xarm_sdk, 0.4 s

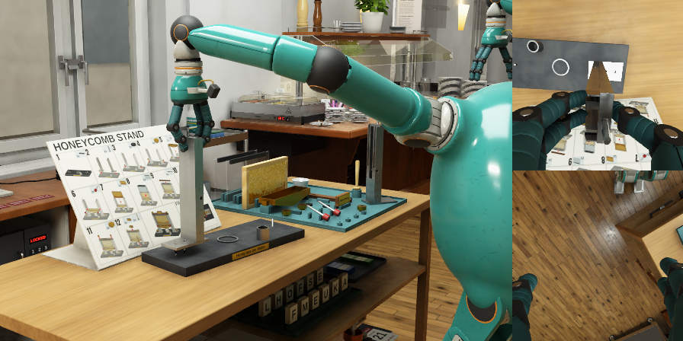R 399 -323 376, 0 -1 -100, 0 100 -1, 126, tips 0 -75 146, 12 74 147, -12 74 147. L 152 757 263, 0 -1 -100, -39 92 0, 18, tips 0 18 145, 12 -17 146, -12 -17 146. Base. Camera -1186 1211 480, 89 -41 -19, -41 -91 0
right.set_servo_cartesian([399.0, -323.1, 375.8, -179.5, -0.2, -179.9])
right.set_gripper_position(850)
right.move_thumb(0.0, -74.9, 145.6)
right.move_index(11.5, 73.7, 146.7)
right.move_middle(-11.5, 73.7, 146.7)
left.set_servo_cartesian([152.3, 756.9, 263.0, -179.7, -0.2, -157.1])
left.set_gripper_position(121)
left.move_thumb(0.0, 18.1, 144.8)
left.move_index(11.5, -16.9, 145.7)
left.move_middle(-11.5, -17.0, 145.7)
base.move(0.0, 0.0, 0.0)

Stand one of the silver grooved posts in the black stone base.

right.set_servo_cartesian([398.7, -323.9, 375.7, -179.5, -0.2, -179.9])
left.set_servo_cartesian([151.9, 756.0, 262.0, -179.8, -0.2, -157.1])
left.set_gripper_position(21)
left.move_thumb(0.0, -5.8, 133.3)
left.move_index(11.5, 2.6, 137.1)
left.move_middle(-11.5, 2.5, 137.1)
base.move(-0.1, -0.1, 0.0)
